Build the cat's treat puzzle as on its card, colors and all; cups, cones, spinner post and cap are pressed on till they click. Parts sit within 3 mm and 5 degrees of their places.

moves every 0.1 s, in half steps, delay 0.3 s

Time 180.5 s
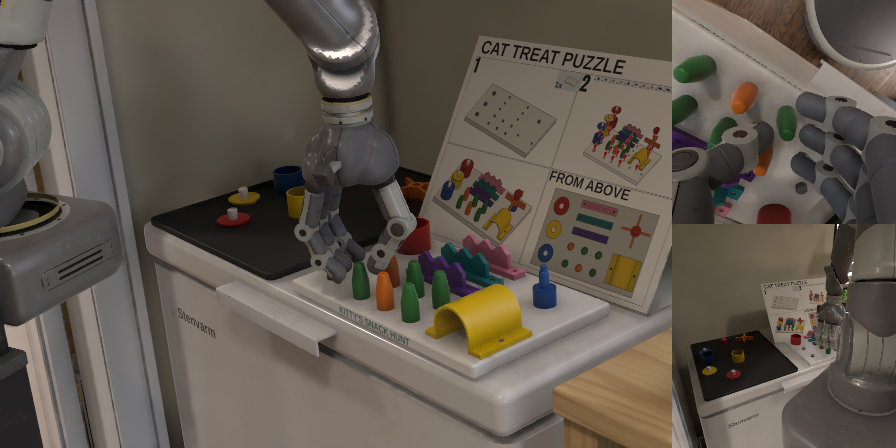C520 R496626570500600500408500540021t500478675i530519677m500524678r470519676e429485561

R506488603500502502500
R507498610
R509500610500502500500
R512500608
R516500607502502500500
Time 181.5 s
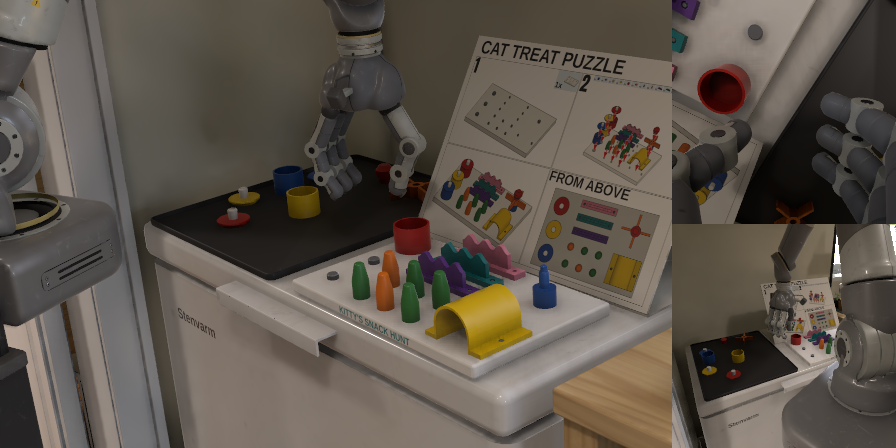C520 R501618622499600499410499544057t500459676i530539678m500539678r470539678e435489576

R532500602
R534500605500502500500
R532502602
R531508594502502498500
R527512582502502498500
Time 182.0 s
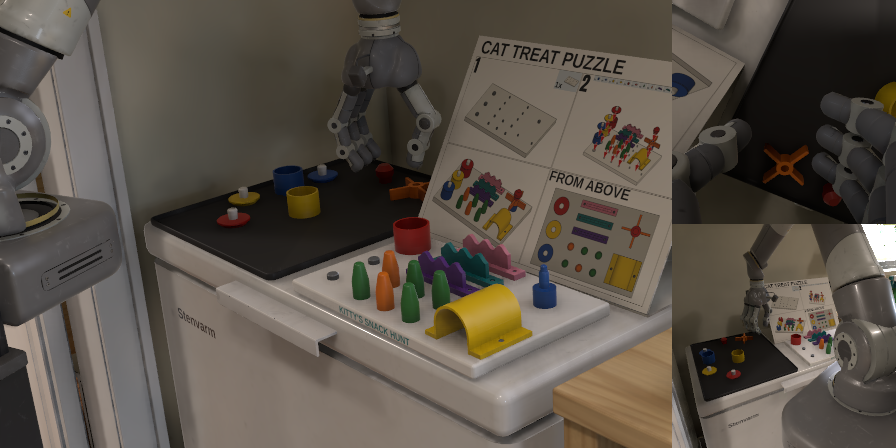C520 R509617651499600499411500546057t500459676i530539678m500539678r470539678e445499591

R518518554502502498500
R509522529
R505512511
hold
hold
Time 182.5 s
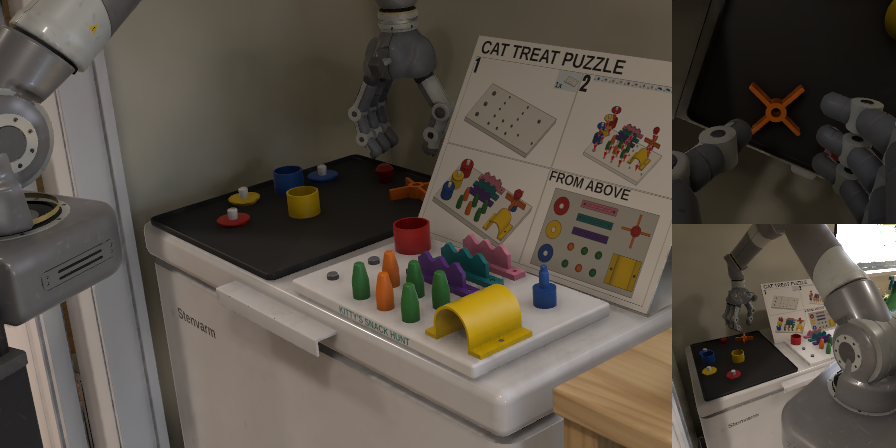C520 R516621672499600499412500548057t500459676i530539678m500539678r470539678e453514605

hold
hold
R498518500
R498536502
R498554502
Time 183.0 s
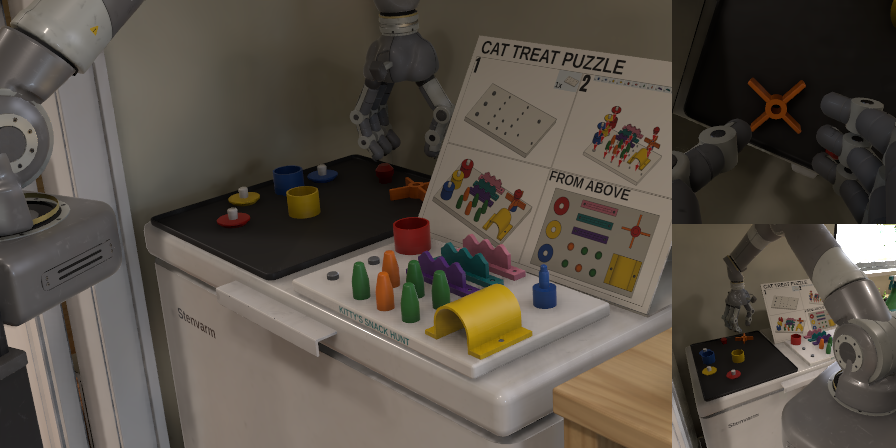C520 R516622673500600500412500547057t500459676i530539678m500539678r470539678e454515606

R500560500
R500552500
R500536500
R498518500
hold
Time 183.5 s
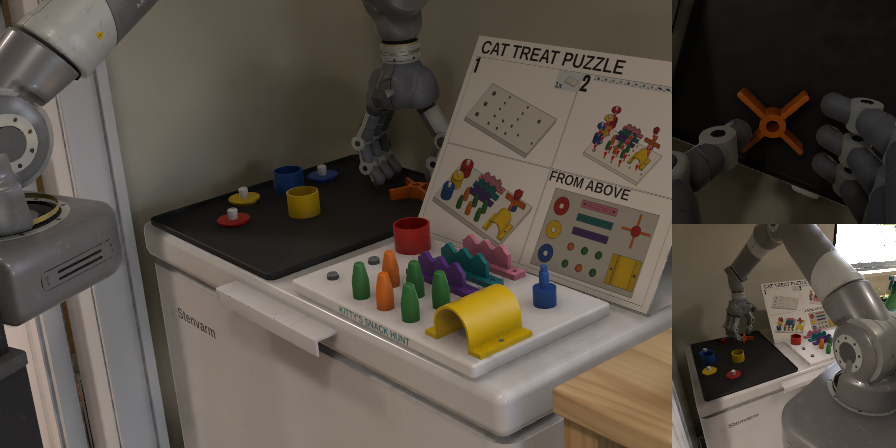C520 R516634673500600500412500547057t500459676i530539678m500539678r470539678e456519608

hold
Rt500504500i500496500m500495500r500496500
Rt500505500i500490500
Rt500505500i500495500m500495500r500495500
Rt500505500i500495500m500495500r500495500
Rt500505500i500497500m500495500r500496500
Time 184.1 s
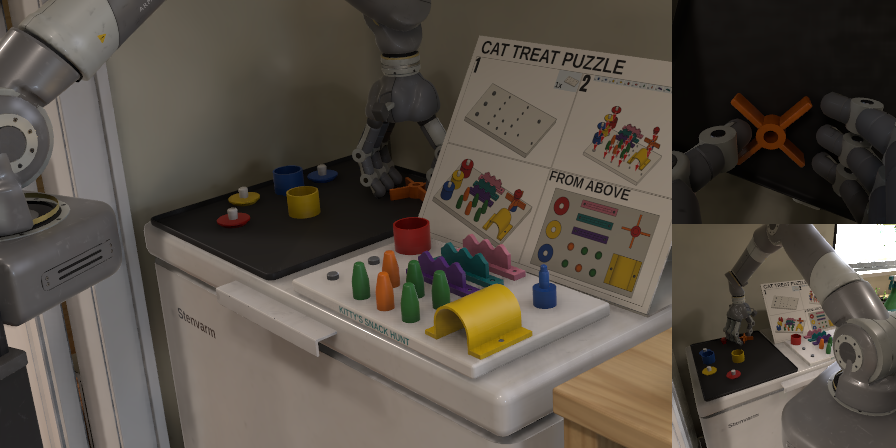C520 R516637673500600500412500547056t500459676i530539678m500539678r470538678e457521609

Rm500496500r500496500
Rt500503499i500499500m500500499r500499500
Rt500504498i500498499m500500499
hold
Rt500505499i500496499m500498500r500497499
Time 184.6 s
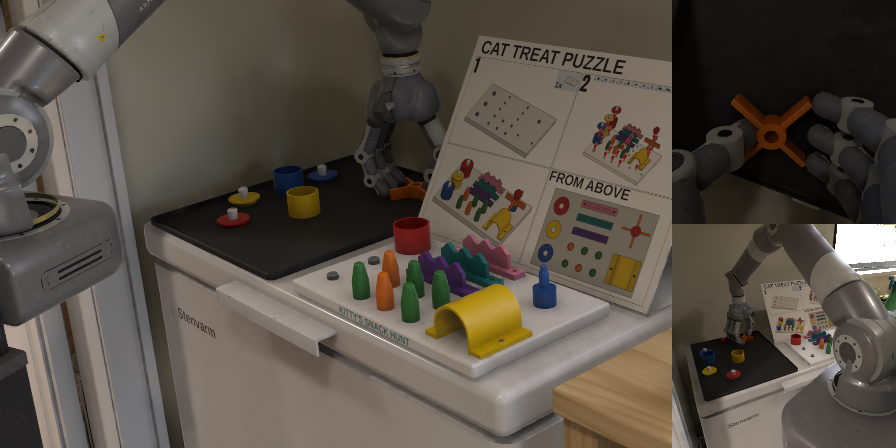C520 R516637673500600500412500547042t500465676i530532678m500531678r470533678e457521609

Rr500496499
hold
hold
R500480500
R500458498
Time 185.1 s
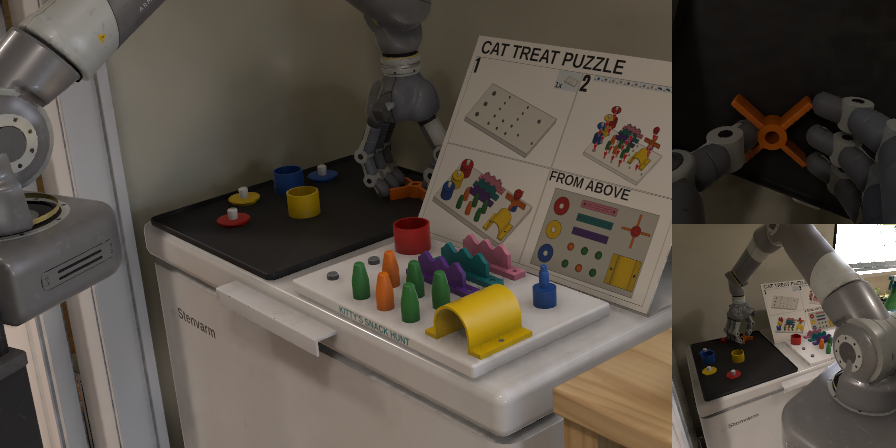C520 R516637673500600500412500547040t500466675i530532678m500530677r470533678e457521609

R495434489500504500500
R486420478500512500500
R473424453500520500500
R460442429500526502500
R454466412498528502500
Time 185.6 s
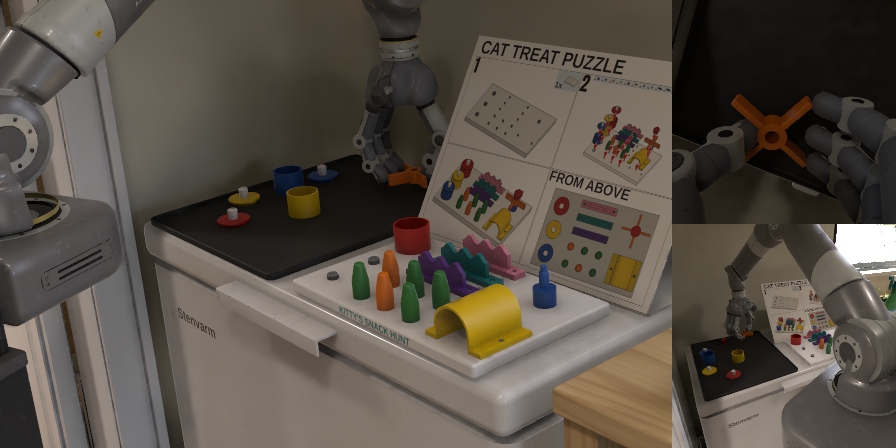C520 R516629672500600500412500548040t500466676i530532678m500529677r470533678e455517607

R453486404498528502500
R459498399500528502500
R474500394500528502500
R495500391498528502500
R510500392498528502500
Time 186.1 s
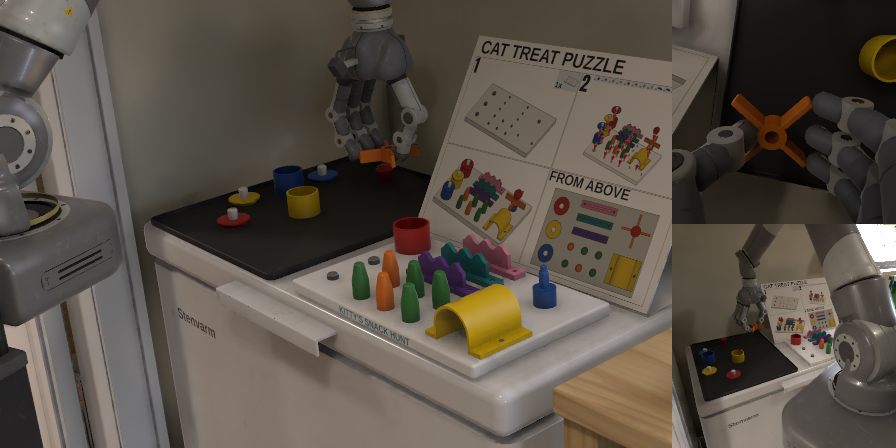C520 R505616653500600500426500567040t500466676i530532678m500529677r470533678e442498593

R526500394498528502500
R538500398498528500500
R548502401500528500500
R555500406500528500500
R561500406498528502500
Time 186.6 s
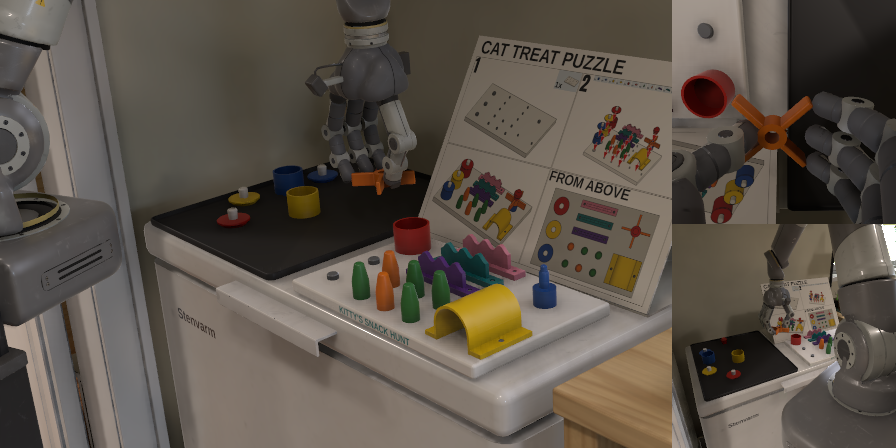C520 R505616624500600500447500585040t500466676i530532678m500529677r470533678e436490581

R563500411498528500500
R563500411498528500500
R563498411500528500500
R565500409500528500500
R565502411498528498500
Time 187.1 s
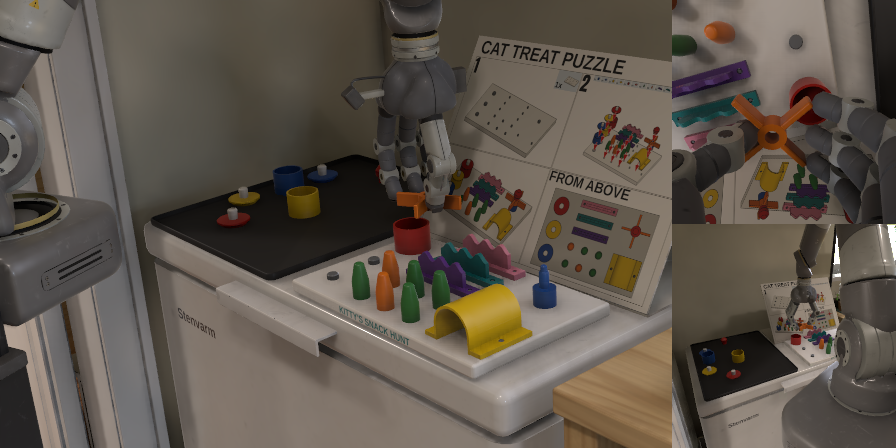C520 R520616597500600500472500596040t500466676i530532678m500529677r470533678e441492574

R563502411498528498500
R562500413500528500500
R558502418500526500500
R550508429500522498500
R536514452498516498500
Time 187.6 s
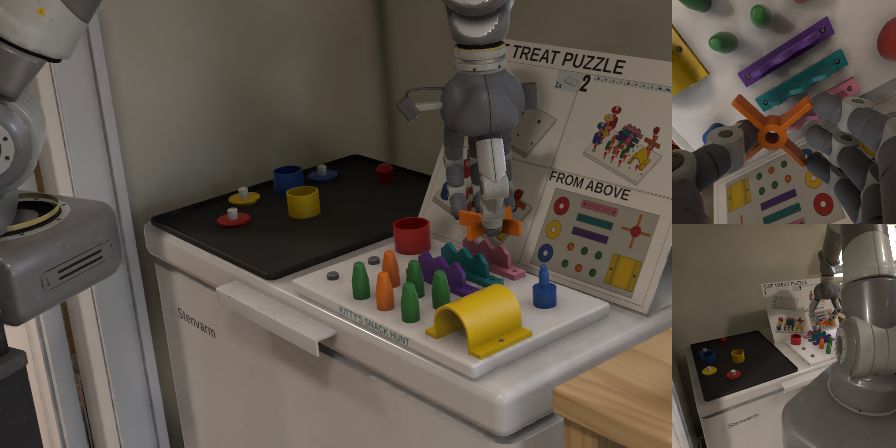C520 R537616573500600500498500600040t500466676i530532678m500529677r470533678e452498568

R521514472498508498500
R510510487
hold
hold
hold
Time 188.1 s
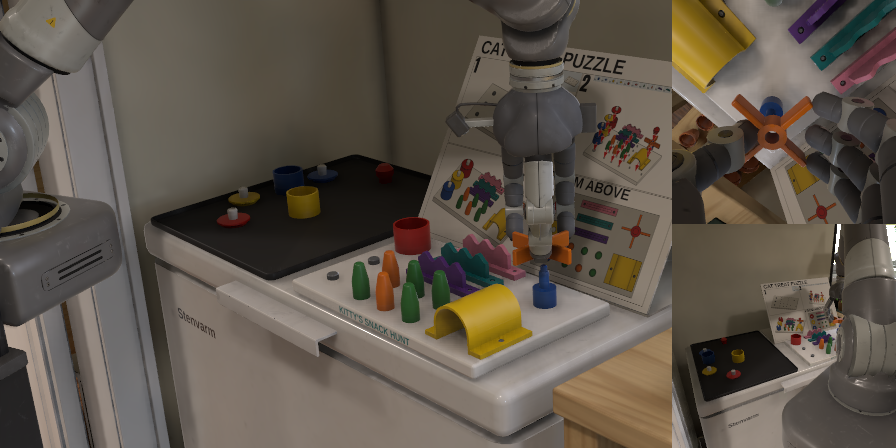C520 R549619556499600500516500599040t500466676i530532678m500529677r470533678e461506563

R498502502500502500500
R496506500
R498510500
R500512500
R500514500
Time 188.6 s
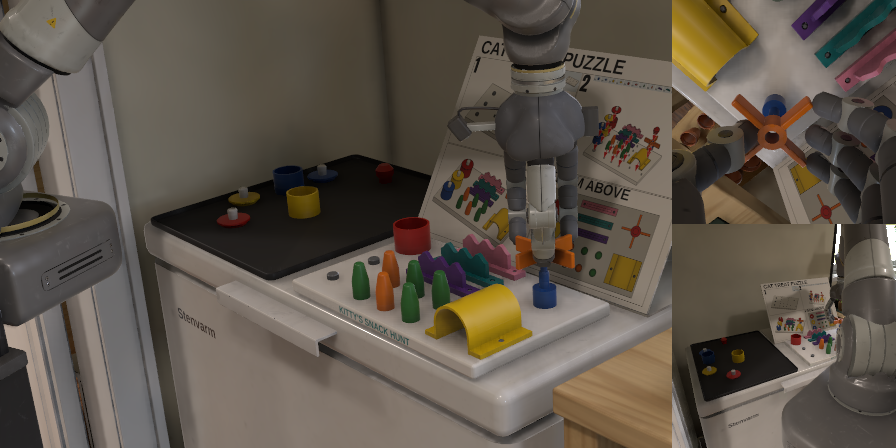C520 R549619556500600500517500599040t500466676i530532678m500529677r470533678e461506563

R500514500
R500514500
R500514500
R498516500
R498516500
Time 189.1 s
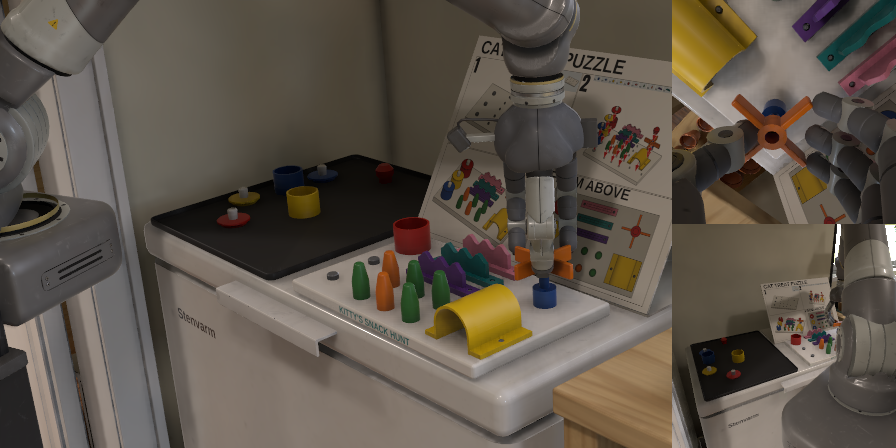C520 R549623556500600500517500599040t500466676i530532678m500529677r470533678e462507563

R500512500
R500508500
R500506500
R500504500
R500502500
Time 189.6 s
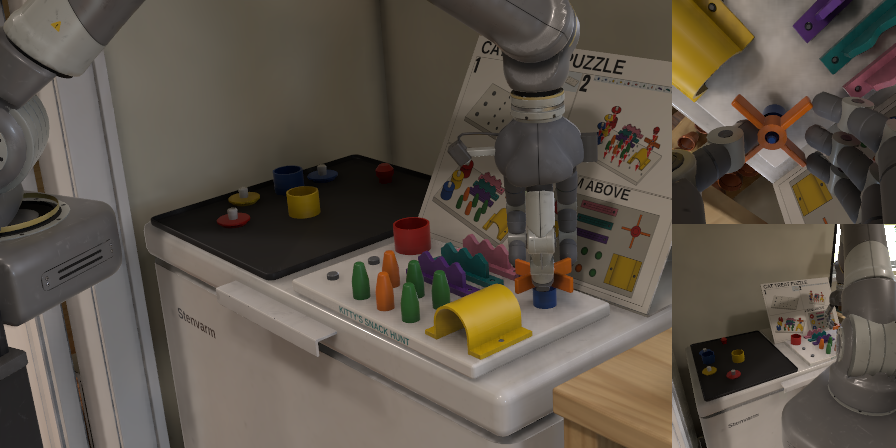C520 R549627556500600500517500599040t500466676i530532678m500529677r470533678e464509563

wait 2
Rt500502500i500498500r500498500
Rt500501500i500499500r500500501
Rt500498500i500502500m500502500r500502500
Rt500497500i500503500m500503500r500503500
Rt500496500i500504500m500505500r500504499
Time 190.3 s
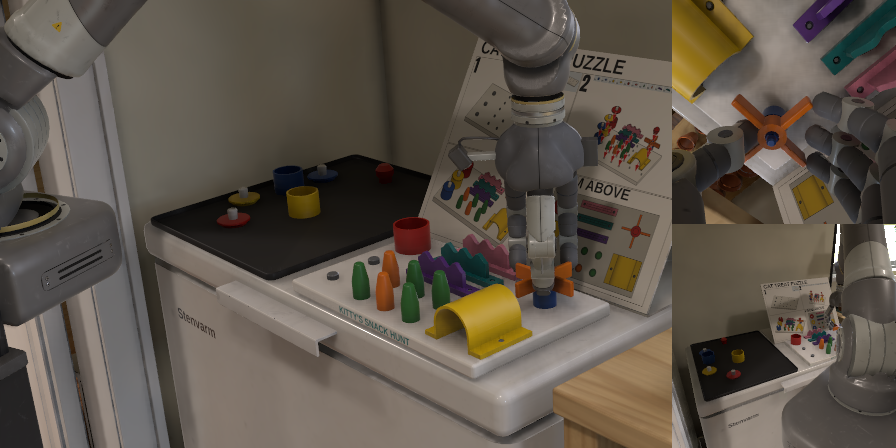C520 R549628556500600500517500599040t500466676i530532678m500529677r470533678e464509563

Rt500496500i500504500m500505500
Rm500505500r500502500
Rm500504500
hold
Rt500499500
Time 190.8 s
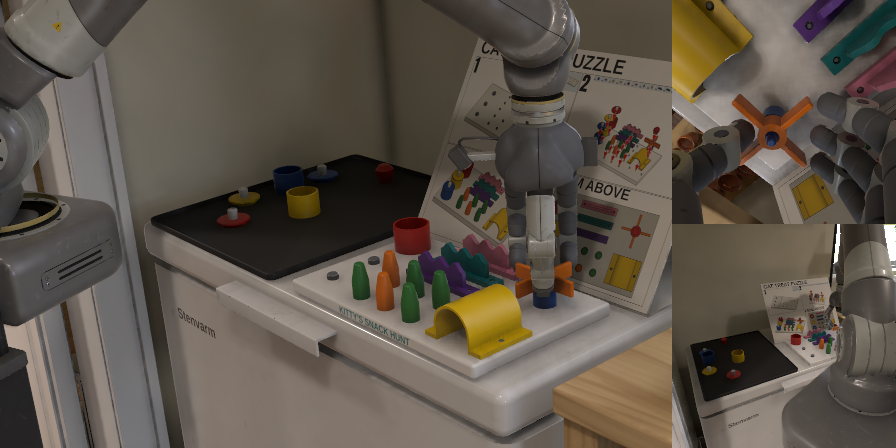C520 R549628556500600500517500599049t500462676i530537678m500534678r470537678e464509563

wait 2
R498482504
R493464509t500504500i500496500m500497500r500496500
R480456530500494500500t500505500i500495500m500496500r500495500
R466458552500488500500t500505500i500495500r500495500
R453470571500486500500t500505500i500496500m500496500r500495500
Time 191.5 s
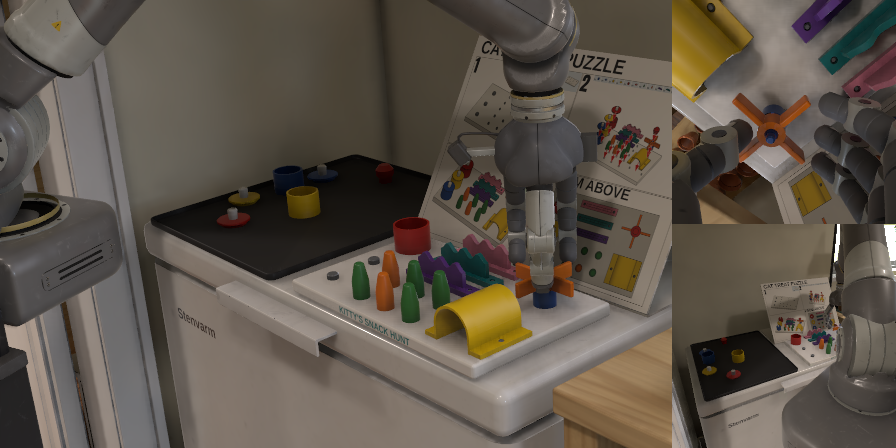C520 R549625556500600500517500599054t500460676i530537678m500537678r470538678e463508563

R444484584500484502500t500501500i500499500m500500501r500499500
R441496588500484502500t500504499i500498500m500498500r500498500
R443500588500484502500t500501500i500499500m500501500r500499500
R443500588500484502500t500504500i500498500m500498500r500498500
R445498590500484500500t500500501i500499500m500498500r500499500
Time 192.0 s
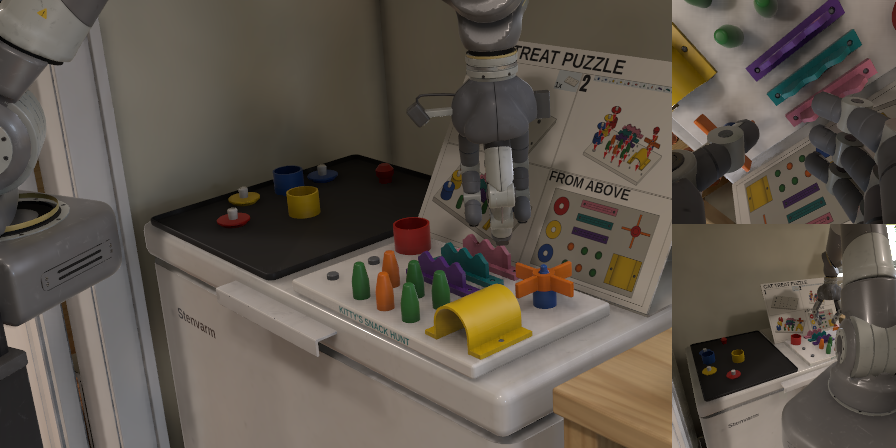C520 R537617574500600500505500600044t500466676i530532678m500533678r470532678e453499568

R449500591502484500500t500502500i500498500r500499500
R453500593502484500500t500499500i500501500
R459500594500484502500i500501500
R462498598500482502500i500501500
R466500599500482500500
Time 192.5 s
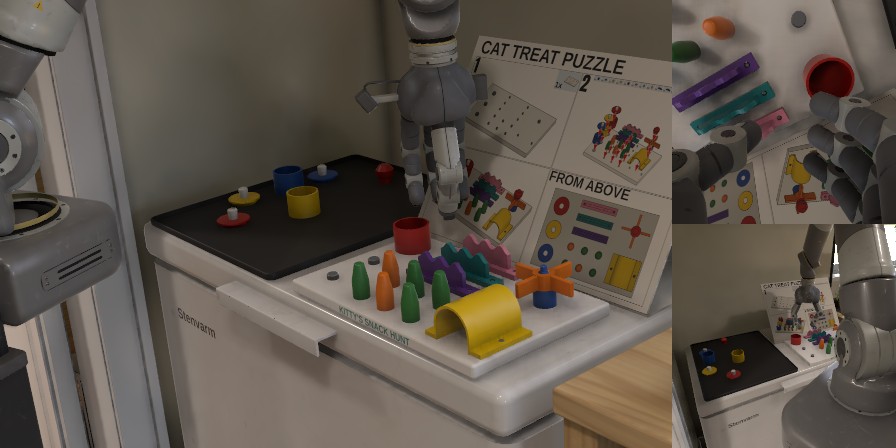C520 R522618598500600500490500599039t500468676i530530678m500531678r470530678e444494575

R470500599500484500500r500501500
R474500602502484500500
R480500602502484500500
R484500603500484500500
R486500605500484500500
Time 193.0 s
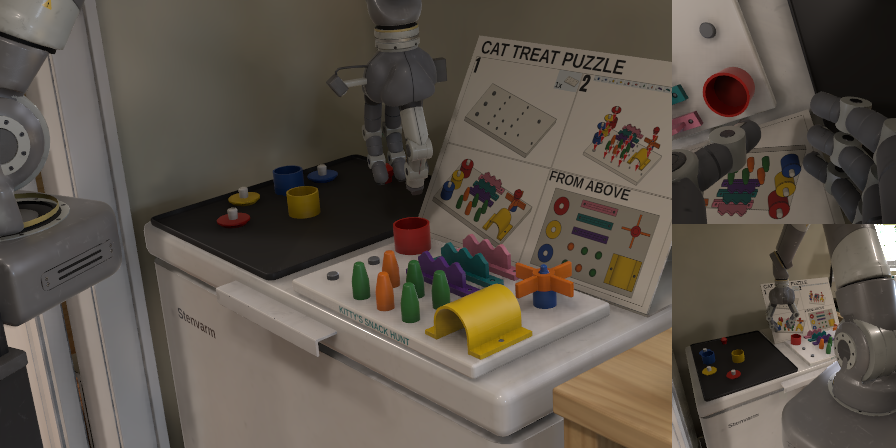C520 R513617626500600500474500596040t500467676i530531678m500531678r470530678e441494584

R490500604502484500500
R492500604502484500500
R494500604500484500500
R492502604500484500500
R492502604502484498500
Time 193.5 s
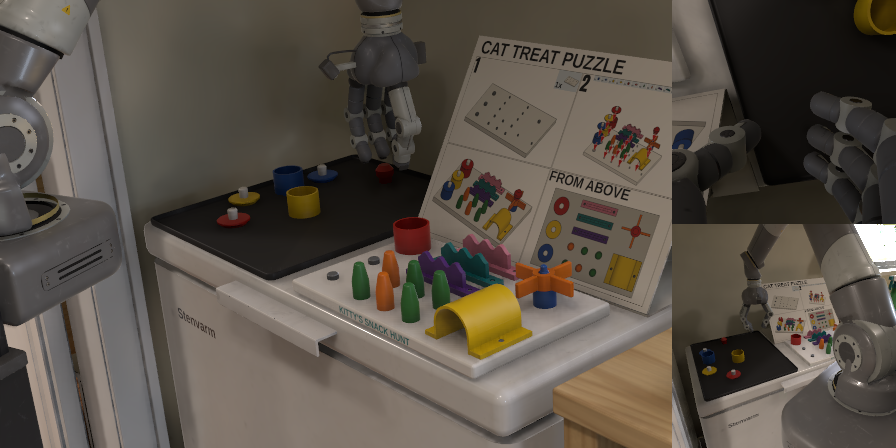C520 R509617654500600500459500591040t500467676i530531678m500531678r470531678e443500596

R494502602502484498500
R495506592502484500500
R495512580502486500500
R496518554502492498500
R499520528500496498500
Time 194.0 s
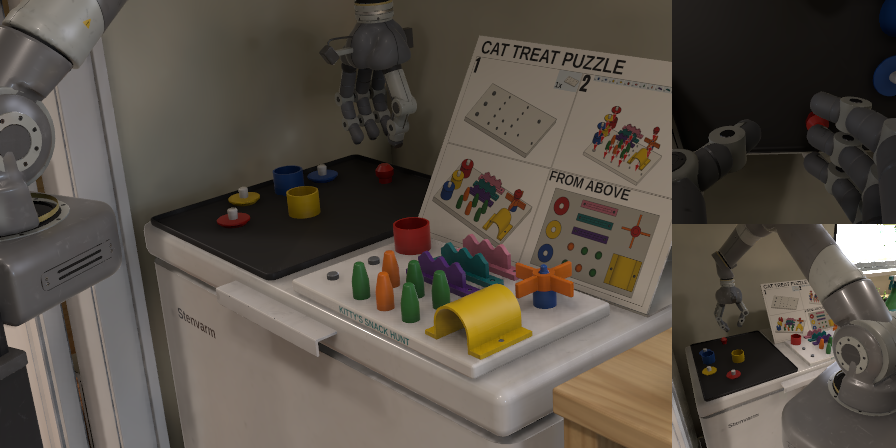C520 R507618683500600500445500584040t500467676i530531678m500531678r470531678e447513611

R499512510
R502504502
hold
hold
R500516500
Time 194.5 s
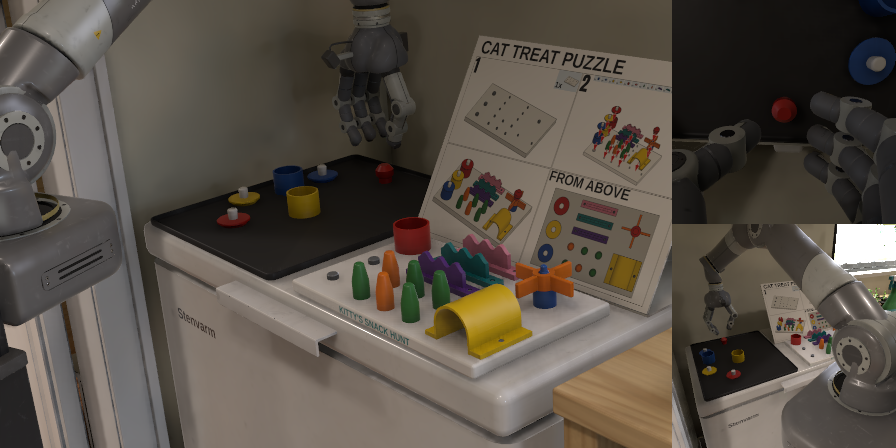C520 R507622693500600499441500581040t500467676i530531678m500531678r470531678e449522619

R498534500
R500552500
R500556500
R500550500
R500534500
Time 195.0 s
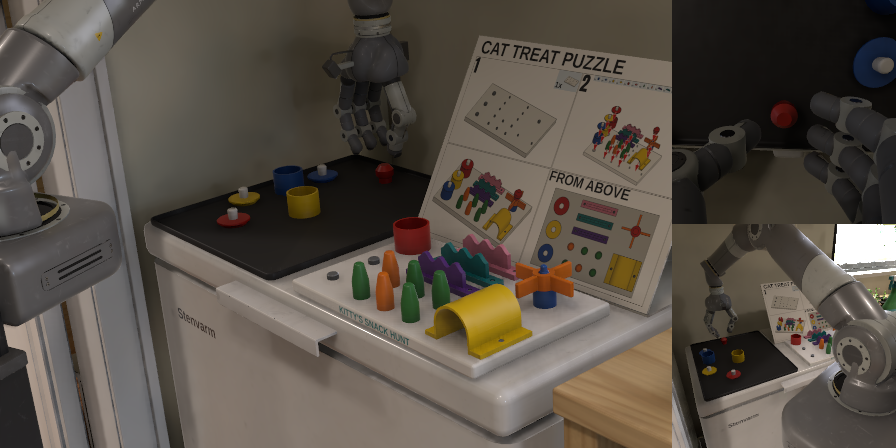C520 R507627693500600500441500581040t500467676i530531678m500531678r470531678e450524620

R500516500
R500504500
hold
Rt500504500i500496500m500496500r500496500
Rt500505500i500495500m500490500r500490500
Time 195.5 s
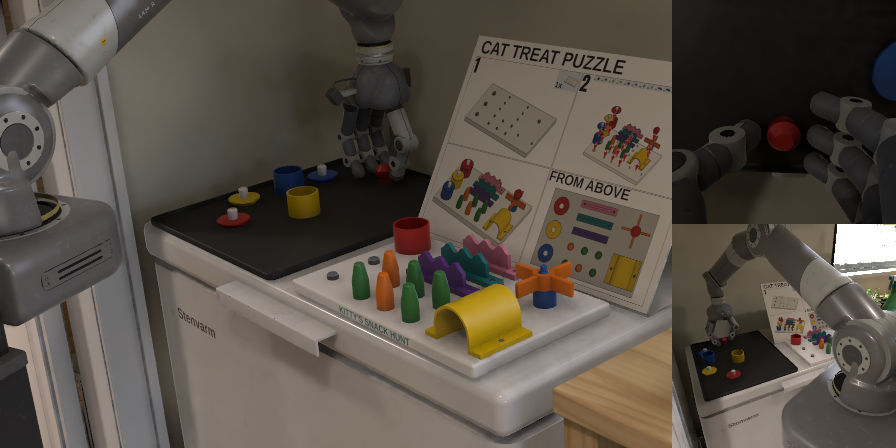C520 R507637693500600500441500581040t500467676i530531678m500531678r470531678e451528622

Rt500505500i500495500m500495500r500495500
Rt500505500i500495500m500495500r500495500
Rt500505500i500495500m500497500r500497500
Rt500501500i500499500m500499500r500499500
Rt500503498i500500499m500498499r500499499
Rt500506498i500499499m500496499r500498499
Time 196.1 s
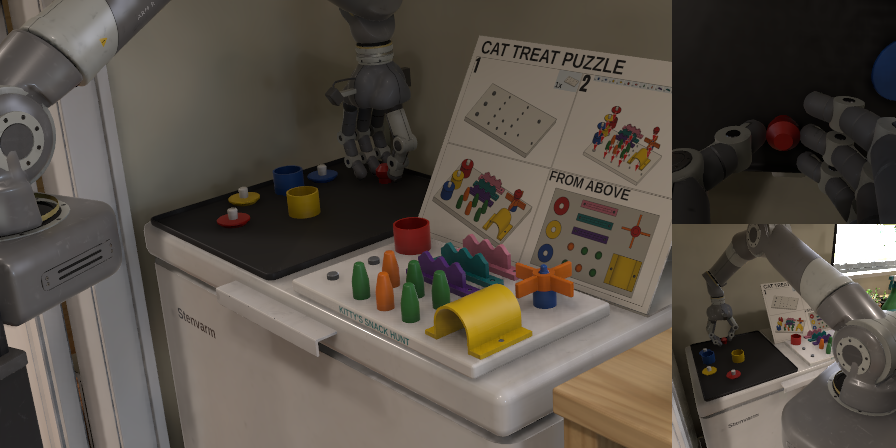C520 R507636693500600500441500581028t500472676i530525678m500524678r470524678e451528622

Rt500507497i500498499m500495498r500497499
Rt500507498i500497499m500494498
Rm500493498r500497499
Ri500498500r500498500
hold
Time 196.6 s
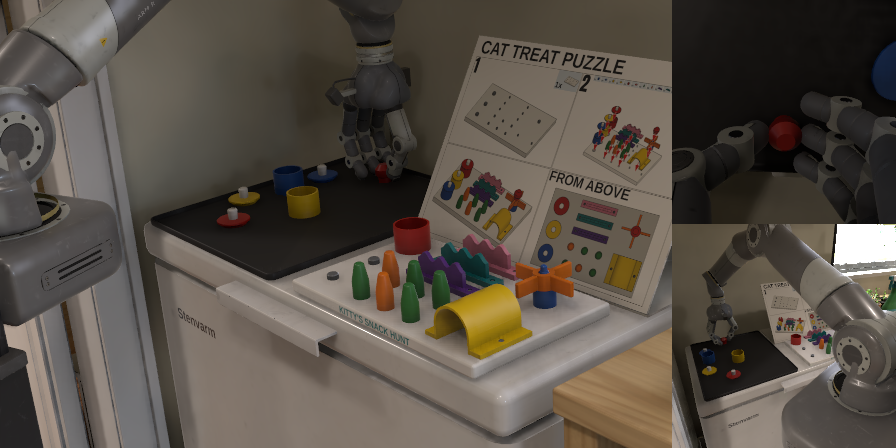C520 R507636693500600500441500581025t500476675i530522677m500525678r470521677e451528622

R500496500t500505499m500492498
R500482500
R500462498
R501440490
R502424480
R503424454
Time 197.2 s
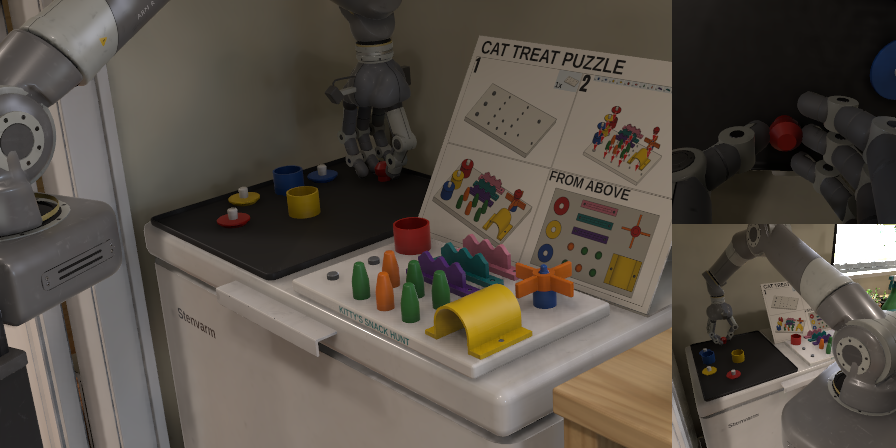C520 R507635693500600500441500581025t500476675i530520677m500525678r470518677e451527621

R502438428
R506462410
R508484400
R506498396i500499500m500491498r500499500
R506498394
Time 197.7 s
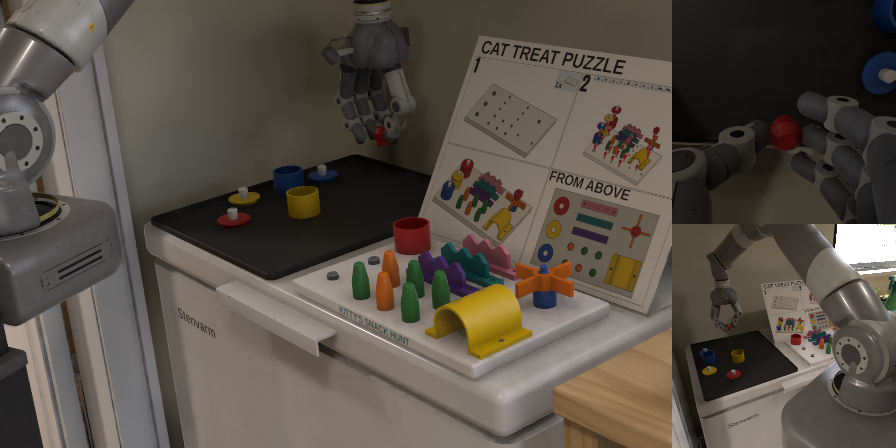C520 R507617684501600500441500581025t500476675i530520677m500525678r470518677e447514612

R506498394
R508500396
R508502396
R510500396
R514500397
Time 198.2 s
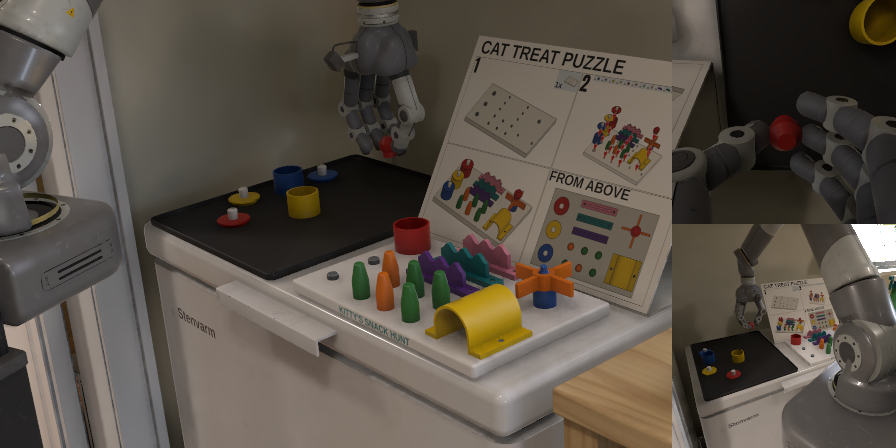C520 R509615655500600500441500581025t500476675i530519677m500525679r470518677e444501596

R518500397
R524500398
R526500398
R530500401t500506499m500490497
R536500401
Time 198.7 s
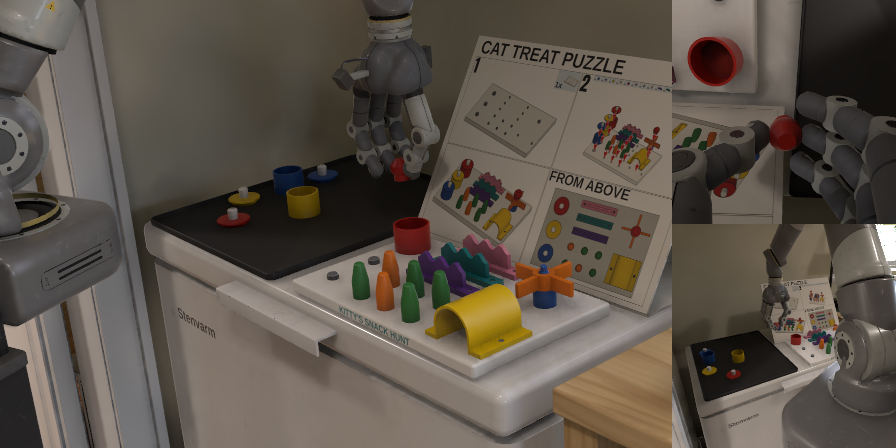C520 R512615627500600500441500581025t500476675i530519677m500525679r470518677e441494582

R539500404
R543500406
R547500409
R551500409
R555500410i500499500r500499500
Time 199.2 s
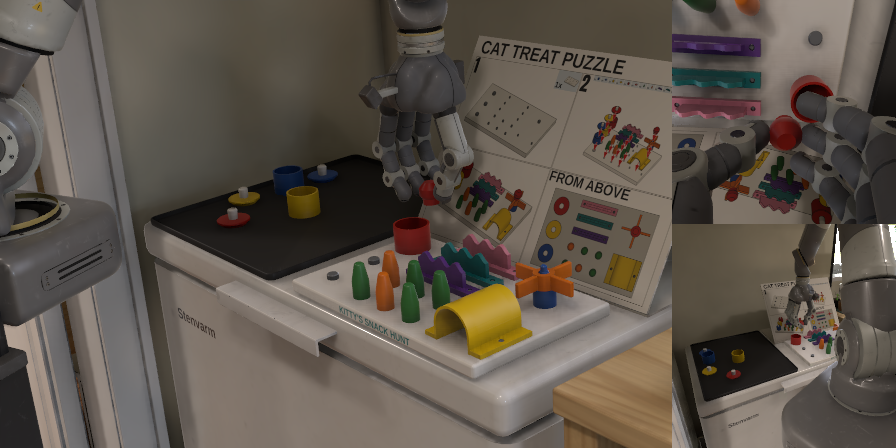C520 R521615599500600500441500581025t500476676i530519677m500525679r470518677e443493572

R557500412
R557500412t500505498
R554502414m500491497
R549506421t500504499i500501500m500492498r500501500
R542508432m500491497
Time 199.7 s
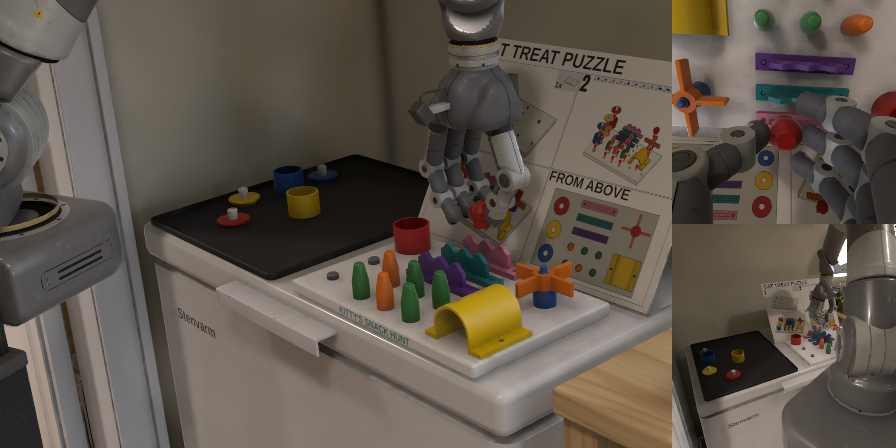C520 R536615574500600500441500581025t500476676i530518677m500525679r470517677e451497564

R530512453
R517514472
R507510489
R502502498t500506498i500499500m500491497r500499500
hold
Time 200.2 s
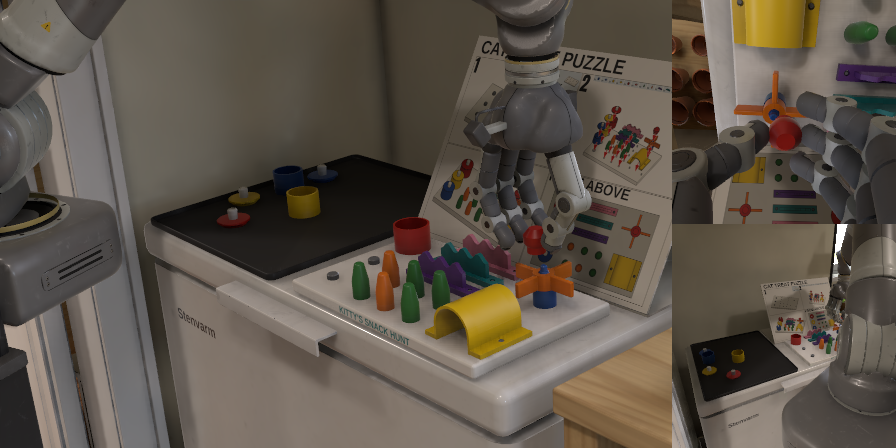C520 R548617554499600500441499581025t500476676i530519677m500524678r470517677e459505556

hold
R500502502
R502506502
R502508502
R500508500i500501500r500501500
